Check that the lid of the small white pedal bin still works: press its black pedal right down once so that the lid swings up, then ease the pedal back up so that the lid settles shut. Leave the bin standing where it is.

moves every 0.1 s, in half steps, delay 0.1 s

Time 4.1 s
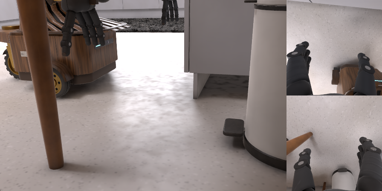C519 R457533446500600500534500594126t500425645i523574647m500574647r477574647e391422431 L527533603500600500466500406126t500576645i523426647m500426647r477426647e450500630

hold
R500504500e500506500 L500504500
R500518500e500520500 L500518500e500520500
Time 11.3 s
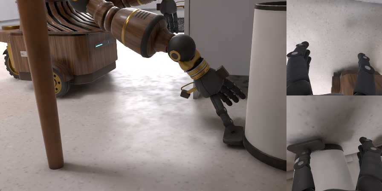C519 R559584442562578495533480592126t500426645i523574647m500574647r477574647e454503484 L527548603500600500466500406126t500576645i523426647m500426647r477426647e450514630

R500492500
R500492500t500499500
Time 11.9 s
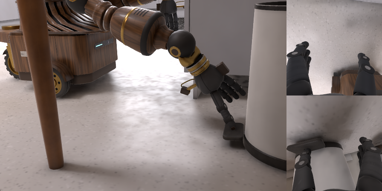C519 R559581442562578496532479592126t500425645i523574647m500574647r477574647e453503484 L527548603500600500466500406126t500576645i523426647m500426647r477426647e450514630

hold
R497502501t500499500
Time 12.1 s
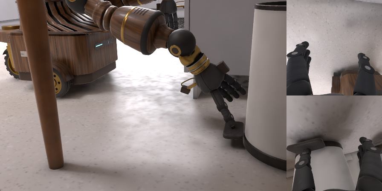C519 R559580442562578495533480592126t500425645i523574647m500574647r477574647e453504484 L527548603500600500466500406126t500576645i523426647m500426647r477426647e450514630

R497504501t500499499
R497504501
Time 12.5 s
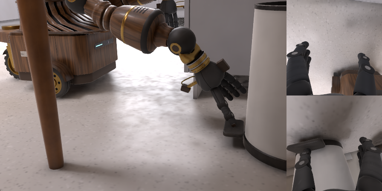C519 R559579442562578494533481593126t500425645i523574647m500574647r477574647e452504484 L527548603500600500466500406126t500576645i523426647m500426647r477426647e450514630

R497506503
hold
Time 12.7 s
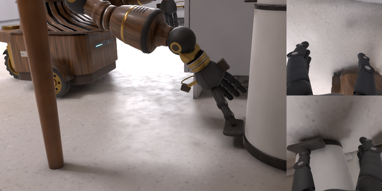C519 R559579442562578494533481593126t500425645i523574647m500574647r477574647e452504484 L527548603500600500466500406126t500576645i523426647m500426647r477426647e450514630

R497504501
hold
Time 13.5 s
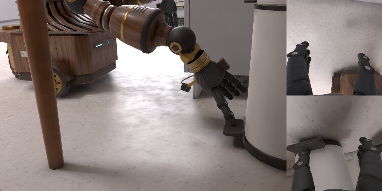C519 R559579442562578495532480593126t500424644i523574647m500574647r477574647e452504484 L527548603500600500466500406126t500576645i523426647m500426647r477426647e450514630

Rt500501501
R499500502
R499490502
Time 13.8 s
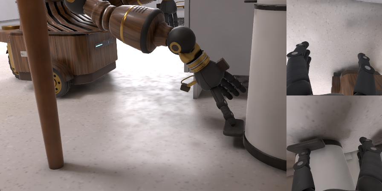C519 R559579442562578495532480592126t500424645i523574647m500574647r477574647e452504484 L527548603500600500466500406126t500576645i523426647m500426647r477426647e450514630

R497476501
R485456500
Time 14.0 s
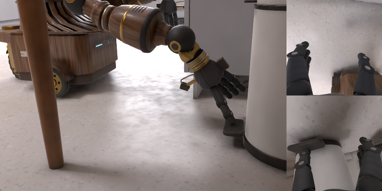C519 R558575443562578496532479592126t500425645i523574647m500574647r477574647e450505484 L527548603500600500466500406126t500576645i523426647m500426647r477426647e450514630

R464442501
R442436502
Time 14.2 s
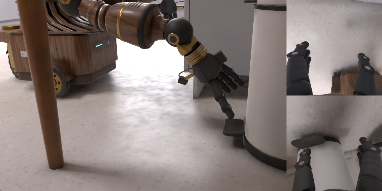C519 R553568443562578495533479592126t500425645i523574647m500574647r477574647e444506483 L527548603500600500466500406126t500576645i523426647m500426647r477426647e450514630

R424434503
R412438504
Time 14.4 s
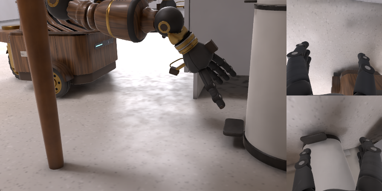C519 R546563443562578495533480592126t500425645i523574647m500574647r477574647e433508482 L527548603500600500466500406126t500576645i523426647m500426647r477426647e450514631

R414442505
R430454505
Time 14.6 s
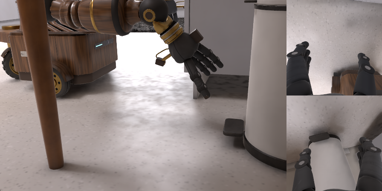C519 R537556444562578495533480592126t500425645i523574647m500574647r477574647e421507478 L527548603500600500466500406126t500576645i523426647m500426647r477426647e450514631

R447468505 L500500500
R469484501 L501500498
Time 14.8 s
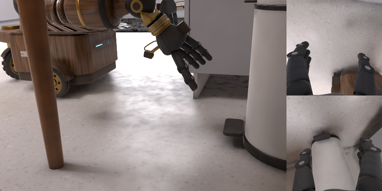C519 R531553444562578496533480592126t500425645i523574647m500574647r477574647e414506476 L527548603500600500466500406126t500576645i523426647m500426647r477426647e450514631

hold
hold
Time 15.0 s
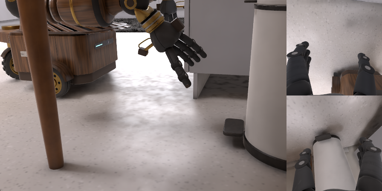C519 R529552444562578496533479592126t500425645i523574647m500574647r477574647e412505475 L527548603500600500466500406126t500576645i523426647m500426647r477426647e450514630

hold
hold
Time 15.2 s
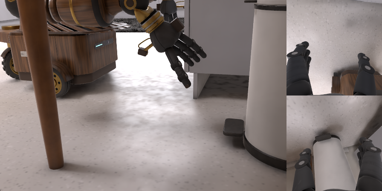C519 R529552444562578496533479592126t500425645i523574647m500574647r477574647e412505475 L527548602500600500466500406126t500576645i523426647m500426647r477426647e450514630

L500500500
hold
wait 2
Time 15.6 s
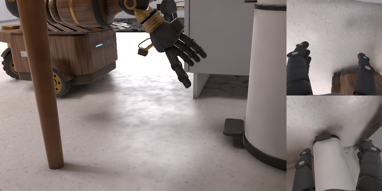C519 R529552444562578496532479592126t500425645i523574647m500574647r477574647e412505475 L527548602500600500466500406126t500576645i523426647m500426647r477426647e450514630

hold
hold
hold
R500498500
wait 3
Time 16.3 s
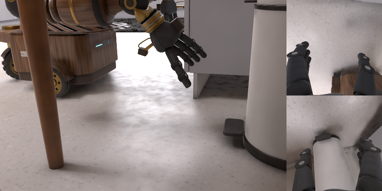C519 R529552444562578496532479592126t500425645i523574647m500574647r477574647e412505475 L527548602500600500466500406126t500576645i523426647m500426647r477426647e450514630

hold
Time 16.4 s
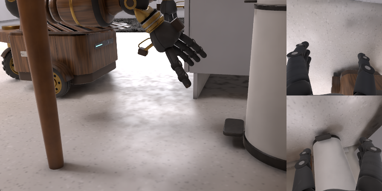C519 R529552444562578496532479592126t500425645i523574647m500574647r477574647e412505475 L527548603500600500466500406126t500576645i523426647m500426647r477426647e450514630

R500500500
R498500499
R500498500
hold
R504500502
hold
hold
R500498500
hold
R498500499
R496500498
hold
R500498500
hold
hold
hold
hold
hold
hold
hold
hold
hold
hold
hold
hold
hold
hold
R500500500
hold
hold
R498500499
hold
hold
hold
R502498501
hold
hold
hold
hold
R500500500
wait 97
done
